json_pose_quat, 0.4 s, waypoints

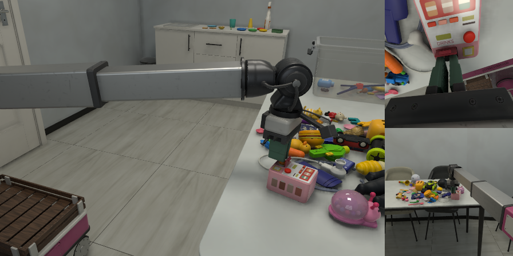R 214 -1056 76, 0 1 -100, -96 28 0, 7. Camera -432 -1070 423, 85 31 -42, 35 -94 2
{"arm": {"position": [0.214, -1.056, 0.076], "rotation": [0.002, -0.598, 0.801, 0.002], "gripper": 0.007}}

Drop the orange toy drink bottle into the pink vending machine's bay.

{"arm": {"position": [0.214, -1.056, 0.068], "gripper": 0.006}}
